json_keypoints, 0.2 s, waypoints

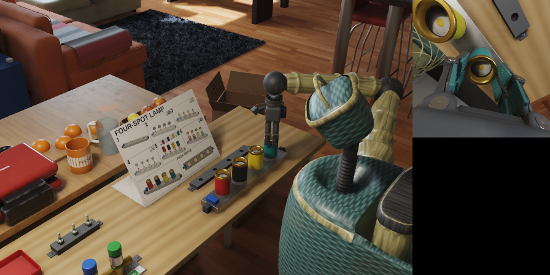R 497 -342 126, -1 0 -100, 55 -84 0, 55. Base. Camera -327 1011 1120, 55 -64 -54, -76 -65 -1
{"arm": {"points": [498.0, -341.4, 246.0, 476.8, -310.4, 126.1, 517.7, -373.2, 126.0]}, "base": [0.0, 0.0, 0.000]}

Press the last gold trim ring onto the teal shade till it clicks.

{"arm": {"points": [497.0, -341.1, 244.9, 479.7, -314.4, 124.7, 515.3, -369.1, 125.1]}, "base": [0.1, 0.0, 0.001]}
